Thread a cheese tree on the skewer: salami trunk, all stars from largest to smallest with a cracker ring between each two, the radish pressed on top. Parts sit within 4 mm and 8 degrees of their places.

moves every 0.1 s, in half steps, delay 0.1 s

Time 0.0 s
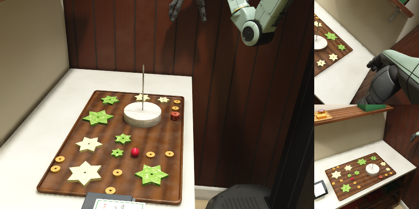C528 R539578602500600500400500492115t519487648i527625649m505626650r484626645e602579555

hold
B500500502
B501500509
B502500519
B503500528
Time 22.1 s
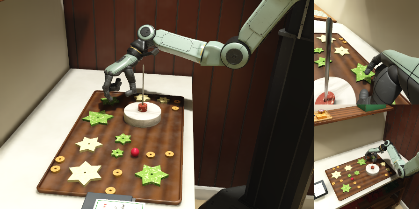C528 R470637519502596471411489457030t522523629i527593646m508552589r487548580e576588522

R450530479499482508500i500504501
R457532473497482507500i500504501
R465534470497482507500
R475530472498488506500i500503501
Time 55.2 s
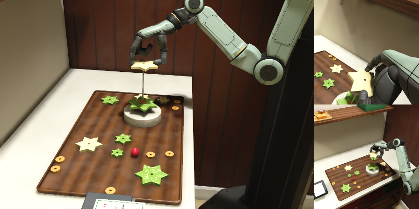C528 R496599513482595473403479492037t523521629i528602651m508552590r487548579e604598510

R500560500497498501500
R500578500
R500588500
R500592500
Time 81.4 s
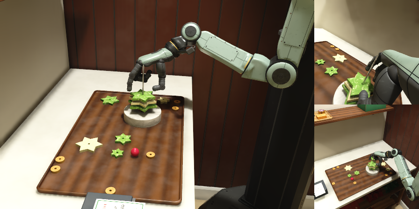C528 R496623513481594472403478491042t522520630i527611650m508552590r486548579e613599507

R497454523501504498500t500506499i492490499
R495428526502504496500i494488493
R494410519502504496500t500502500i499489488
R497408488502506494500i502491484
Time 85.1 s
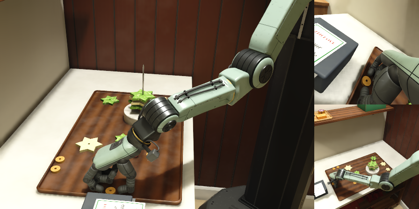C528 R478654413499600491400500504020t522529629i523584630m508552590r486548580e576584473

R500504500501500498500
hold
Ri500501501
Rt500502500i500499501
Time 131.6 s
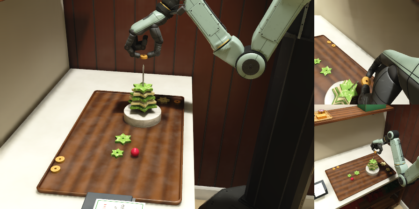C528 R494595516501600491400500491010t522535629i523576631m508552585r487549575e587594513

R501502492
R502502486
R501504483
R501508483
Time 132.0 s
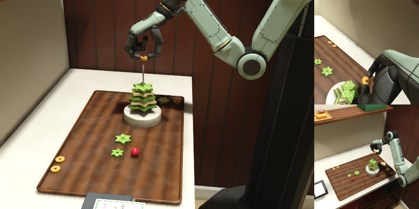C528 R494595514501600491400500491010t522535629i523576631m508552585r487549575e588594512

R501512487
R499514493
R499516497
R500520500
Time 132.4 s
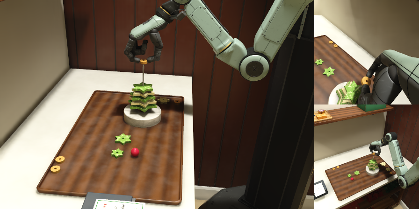C528 R494598512501600491400500491010t522535629i523576631m508552585r487549575e590594511

R500522500
R502526501
R501534503492500499500
R501546503481500498500
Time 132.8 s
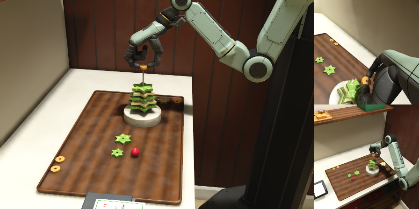C528 R494604512501600490400500491010t522535629i523576631m508552585r487549575e593595510

R498556504477500499500
R500562504477500499500
R501552503485502500500
R501536498t500501500i500498499
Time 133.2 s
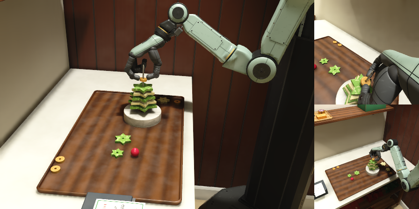C528 R494617512503596473400500492009t522535628i524576631m508552585r487549575e598597511

R501518498
hold
hold
hold
Ri500499500
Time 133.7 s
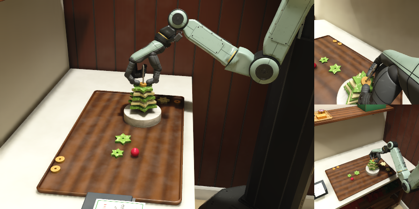C528 R494619512502596473400500492009t522536628i524575630m508552585r487549575e599597511

R500498500i500500501
R500496500t500499500i500501500
R499492502
R499480506500498500500t500498500i500501499
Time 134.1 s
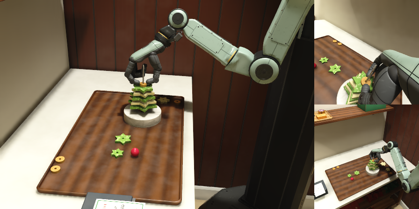C528 R494618512502596473400500492010t522535628i524576631m508552585r487549575e599597511

R499472517500496500500t500497500i500503500
R499486548500490500500t500494501i499507500m500500502r500499502
R498510575500484500500t500491501i499509500m500500504r500499503
R497538584498482499500t499490502i498510500r500499503
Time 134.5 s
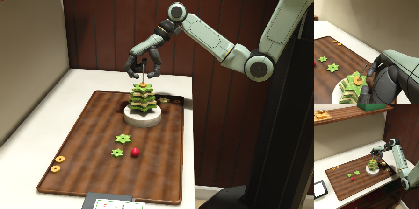C528 R494616522504596474401500485019t522529629i523583630m508552587r487549577e594595515

R499560578498484499500t499492502i499508502r500500502
R500570570498488499500t499496501i499505502m500500501r500500502
R503576564498490499500
R501578559500492500500
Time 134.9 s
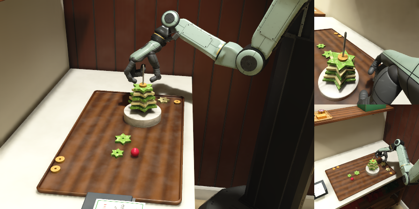C528 R494629536507596472403500475030t521522631i522590632m508552589r487548579e591594521

R500578556500494500500
R496568549
R496554540502498501500
R498534525
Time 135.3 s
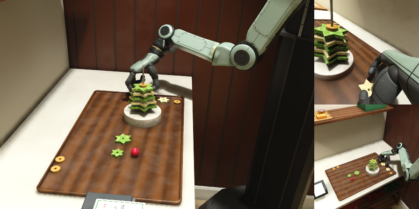C528 R494646548509595471404500471030t521522631i521591632m508552589r487548580e586591528

R499516513502498501500
R501506503
hold
R500500500
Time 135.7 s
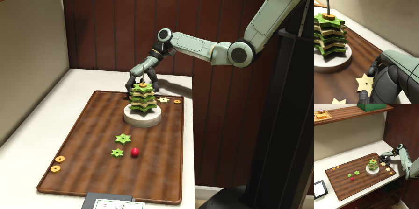C528 R494648550509596472405500470030t521522631i521591632m508552589r487548580e585590529

R500500500
R500502500
R498512499
R494522499
R496524500
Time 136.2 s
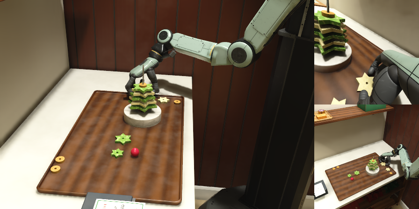C528 R493650550509596472405500470030t521522631i521591632m508552589r487548580e585590529

R498520499
R500510500
hold
hold
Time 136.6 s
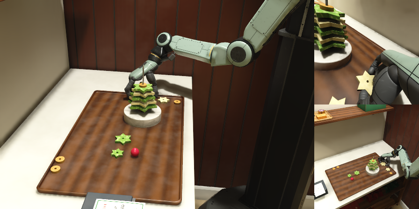C528 R493653550508596472405500470030t522522630i522591632m508552589r487548580e584590530

R500508500t500504498i500497498
R500510500t501505498i501495498
R500510500
Rt500501500i501495500
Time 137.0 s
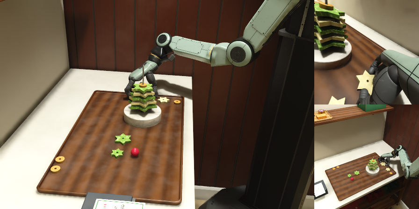C528 R493653550509596472405500470027t523524628i522588630m508552589r487548580e584590530

Rt499502500i500499500r500500499
Rt499505499i500497499m500500497r500500497
Ri500496499m500500496r500500496
Rt499505499r500500496
Rm500500496r500500496
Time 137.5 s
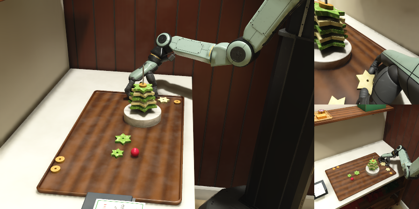C528 R493654550509596472405500470026t523525628i522588630m508552587r487548577e584590530

R501504498m500500496r500500497
R501494498m500500496r500500497
R501478498i501495499m500500496r500501497
R501456494500502500500
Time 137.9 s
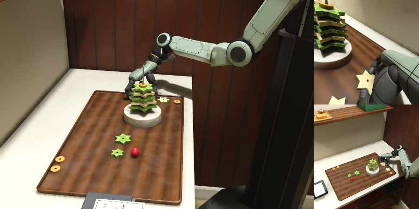C528 R493653550509596472405500470025t522526629i522588630m508552582r487548573e584590530

R504436486500504500500m500500496r500501497
R507418479500508500500
R507404473498510499500
R504400467498510499500t501505499m500502498r500501498
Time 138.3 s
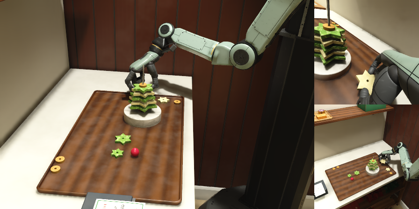C528 R493640548507596472404500473025t522525629i522588630m508553577r487550569e587592527

R503400462498508499500
R500402459498508499500
R498404455498508499500
R496406448499508497500
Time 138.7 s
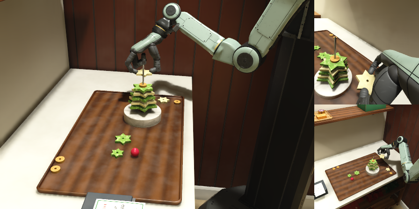C528 R494618540505596472402499480026t522525629i522588630m508554575r487551567e589593523

R496410444499508497500
R497422431498512499500
R501438422500514500500
R508466421500508500500
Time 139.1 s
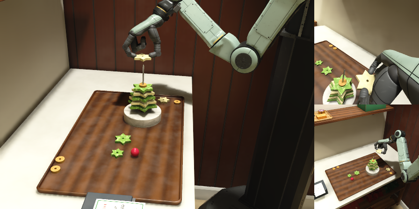C528 R493599527504596471401500488026t523525629i522588630m508555575r487551567e586592521

R509490428
R506502450
R502502475
R501502492
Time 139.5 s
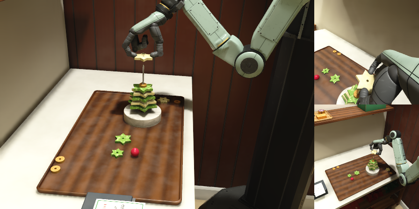C528 R495594512502596472400500492026t523525629i522588630m508555575r487551567e587594515

hold
hold
hold
hold
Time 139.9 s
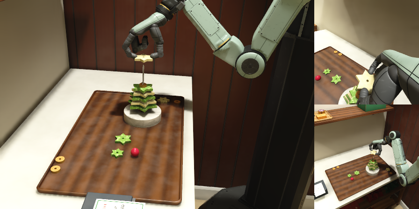C528 R495594511503596471400500492026t523525629i522588630m508555575r487551567e588594514

R502512501
R501524503
R501526503
R500522500
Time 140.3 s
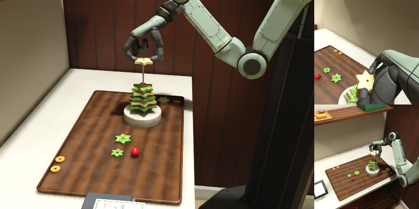C528 R495598511503596471400500492026t523525629i522588630m508555575r487551567e589594514

R500522500
R500526500
R500534500
R501544498
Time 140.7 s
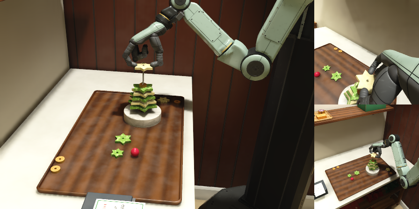C528 R495604511503596471400500492026t523525629i522588630m508555575r487551567e592595513

R501554498
R502558501
R502546501
R502532501
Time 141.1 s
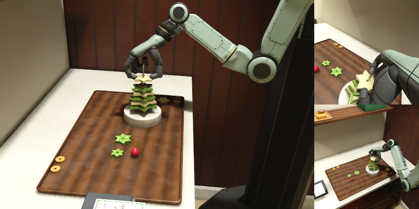C528 R495616511503596471400500492026t523526629i522588630m508555575r487551567e598597511

R500516500
hold
hold
R500498500t500504499i500497500r500501500
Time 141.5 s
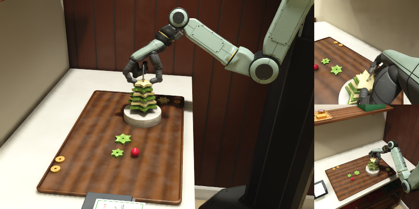C528 R495618511503596471400500492026t523526629i522588630m508555575r487551567e599597511

R500494500t500501500i500499500
R500492500t500499500i500501500r500499500
R500488500r500499500
R499478502500504500500t500499500
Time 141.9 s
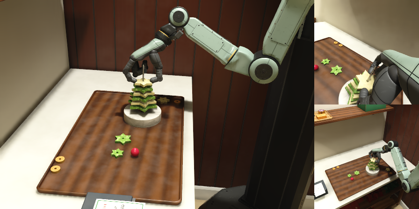C528 R495617511503596471400500492027t522525629i522589630m508555575r487551567e599597511

R499470506502510501500t500498500i500501500
R503472512502520501500t499496503i499504504m500499506r500499505
R507478520503530499500t499496504i499503504m500497509r500498507
R513488525504536500500m500498509r500497508
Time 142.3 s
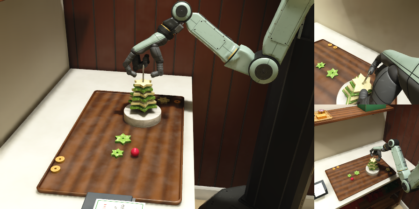C528 R495611514498596473400500507032t522521631i521592634m508553581r487549572e600597511

R518496525504536500500t499499501m500500507r500499507
R525506524505536498500m500501505r500500505
R528512525505536498500
R531520524505536498500m500500502
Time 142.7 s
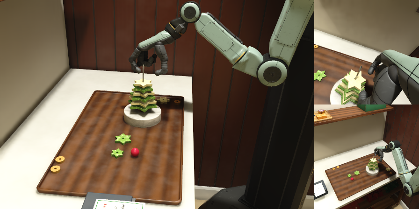C528 R499611519493597477405500531033t521520633i521592634m508553588r487548579e605598509

R533526525505536498500r500500501
R535530524506536496500
R538534523506536496500
R537538525506536496500
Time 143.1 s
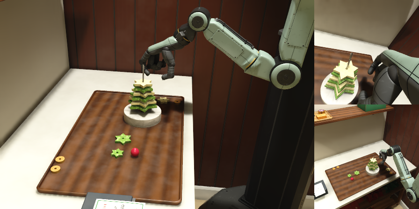C528 R508618526489598484419500559032t521520633i521592634m508553589r487548580e618599505

R537540525506536496500
R536542527506538496500
R536544527504538495500
R534544528504536495500
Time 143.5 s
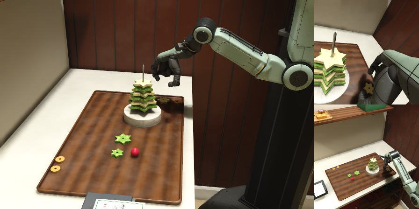C528 R515626531487599490436500577032t521520633i521592634m508553589r487548580e624599504

R534546528504536495500
R532546527502536494500
R533546525502536494500
R531548524502536496500
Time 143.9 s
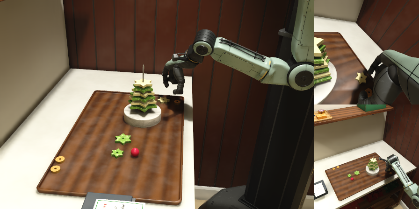C528 R523637538489599495463500593032t521520633i521592634m508553589r487548580e628598504

R529548523502536496500
R524542519502532496500
R520534513502528496500
R514524508502518496500
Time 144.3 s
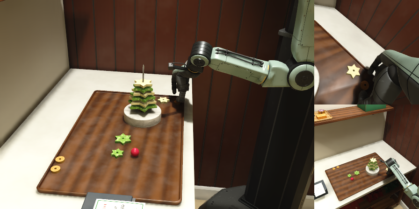C528 R528646542490599498485500599032t521520633i521592634m508553589r487548580e628598504

R507512505501508498500
R504504502501504498500
hold
hold
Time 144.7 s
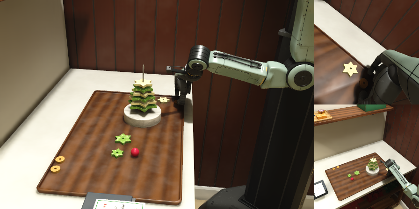C528 R530648543491600500492500600032t521520633i521592634m508553589r487548580e627598504

hold
Rt501504496i501497496
R499500502t501507496i501493496
Rt501505497i501496497
Ri500496499
Ri500496500
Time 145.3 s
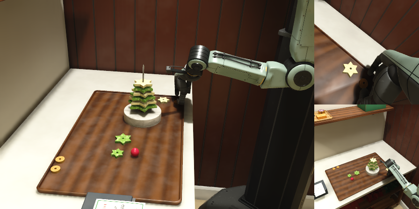C528 R530648543492600500492500600024t522526629i522586630m508553589r487548580e627598504

hold
Rt500504500
Rt500502500
Rt500504499i500497499m500500497r500501497
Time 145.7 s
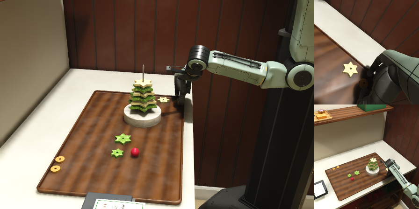C528 R530648543492600500492500600021t522527629i523583630m508553589r487548580e627598504

Rt500501500i500499500m500500501r500501500
Ri500499500m500500501
R500502500t500500501i500501501r500500502
hold
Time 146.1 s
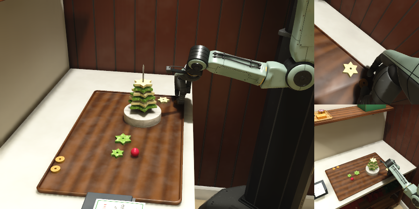C528 R530648543492600500492500600018t522530629i523581630m508552589r487549579e627598504

R501502503
R501508503
R502518501
R502524501
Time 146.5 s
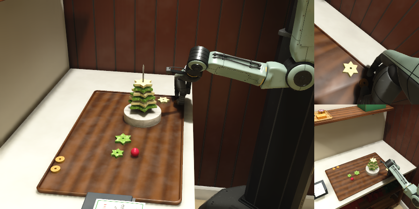C528 R530650544492600500492500600017t522530629i523582631m508553589r487549580e627598504

R500522500499500502500
R500516500
hold
hold
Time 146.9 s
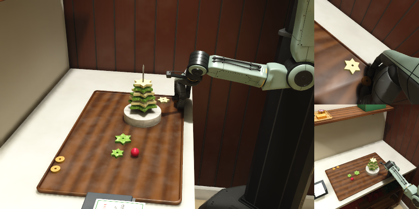C528 R530653544491600499492500600017t522530629i523582630m508553589r487549580e627598504

R500506500t500504500i500496500
Rt500505500i500495500
R500506500
Ri501495500
Rt500502500i501495500
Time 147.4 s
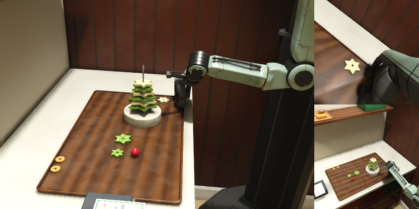C528 R530654544491600499492500600012t522534629i523578630m508553589r487549580e627598504

Rt500502500
Rt500499500i500499500r500500499
R500504500m500500498r500500498
R500494500t500501500i500499500m500500497r500500497
R500478500501498498500m500500497r500500497
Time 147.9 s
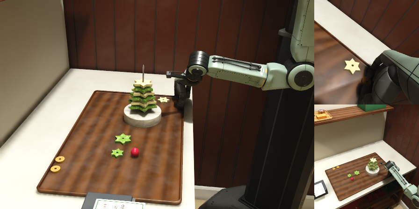C528 R530654544491600499492500600011t522534628i524575630m508553588r487549579e627598504

R496458498500490500500m500500497
R493444497500480500500t500501499i500498499
R486436498500472500500t500501499r500500499
R479432498500466500500
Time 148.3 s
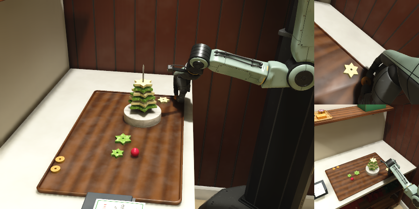C528 R529644543491600499481500598010t522535628i524575630m508553585r487549576e628598504

R474434495500464500500
R470438494500464500500
R469442491500466500500
R468446488499464502500
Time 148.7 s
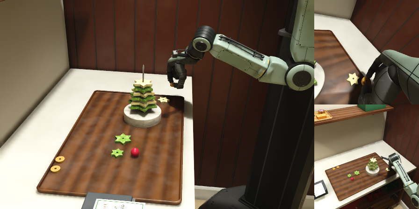C528 R524631542492600497458500591009t522535628i524575630m508553585r487549575e626599504

R470450485499464502500
R470452483500466500500
R472454479500466500500
R473458477498464499500
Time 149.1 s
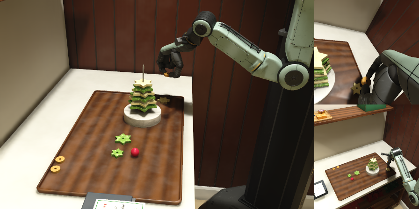C528 R516618539493600494433500574009t522535628i524575630m508553585r487549575e619599505

R474458474500464500500
R475458472500464500500
R475458472500464500500
R475460472498466499500
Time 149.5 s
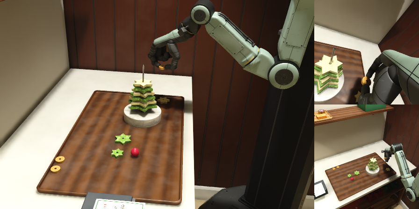C528 R511610533495600493417500556009t522535628i524575630m508553585r487549575e613599506

R473462471498466499500
R471464472500464500500
R471468472500464500500
R469472471498466499500
